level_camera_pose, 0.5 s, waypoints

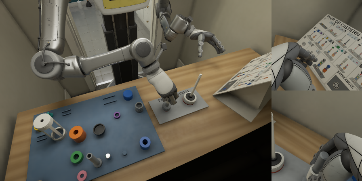R 125 489 346, 26 96 12, 46 -2 -89, 21, tips 15 31 134, 25 67 136, 7 68 135, -11 46 60. L 376 467 602, 23 46 -86, -97 0 -26, 104, tips 9 10 133, 25 -112 135, 6 -113 135, -11 -113 131. Base. Camera 600, -3 79 61, 100 3 0
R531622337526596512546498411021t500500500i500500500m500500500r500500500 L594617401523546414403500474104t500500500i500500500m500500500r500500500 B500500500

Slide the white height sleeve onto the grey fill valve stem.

R531631337526596512546498411006t497511497i499495499m500494498r500499501
